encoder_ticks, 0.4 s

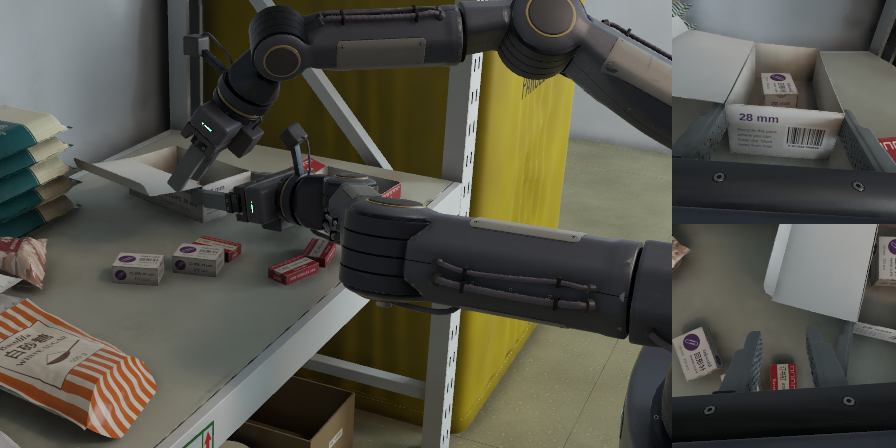R joints -16 70 22 36 -58 58 -144, 757 11 98, 56 2 -83, 3 -100 0, 36. L joints 2 91 55 61 4 -42 101, 770 -107 40, 95 -27 -15, -27 -96 0, 91. Torso joints 123. Camera 38 1147 584, 38 -84 -38, -91 -42 4
1863,2845,2302,2452,1383,2709,408,36,2073,3084,2676,2740,2089,1566,3194,91,123

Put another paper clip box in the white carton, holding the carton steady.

1865,2805,2307,2608,1367,2620,419,48,2073,3084,2676,2740,2088,1566,3195,89,123
